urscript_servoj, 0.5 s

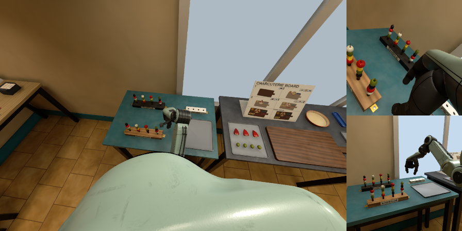R joints 29 3 122 23 -93 -18, 518 -128 208, 1 14 -99, 100 -3 1, 31, tips 19 22 149, 20 91 150, 8 52 88, -14 48 79. Torso joints 779. Base. Camera 97 -25 927, 53 -19 -83, -34 -94 0
servoj([0.5138, 0.0461, 2.1299, 0.3955, -1.6198, -0.3075])
rq_move(187)
set_thumb([0.019, 0.022, 0.149])
set_index([0.020, 0.091, 0.150])
set_middle([0.008, 0.052, 0.088])
set_ring([-0.014, 0.048, 0.079])
set_torso([0.779])
set_base([0.000, 0.000, 0.0000])

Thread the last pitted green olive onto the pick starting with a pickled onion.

servoj([0.5961, 0.0774, 2.1321, 0.4345, -1.6842, -0.3572])
set_thumb([0.020, 0.022, 0.148])
set_middle([0.008, 0.052, 0.090])
set_ring([-0.014, 0.048, 0.080])
set_base([0.000, 0.000, -0.0001])
